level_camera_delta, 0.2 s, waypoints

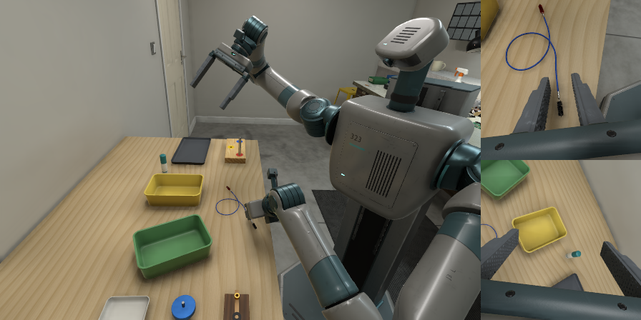R -101 225 843, -58 75 -32, -76 -37 53, 128. L 64 564 639, -23 73 64, 94 0 34, 33. Camera 1403, 2 49 87, 100 -3 0

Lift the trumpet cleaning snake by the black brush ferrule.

R500500500500500500500 L500502502500500500500
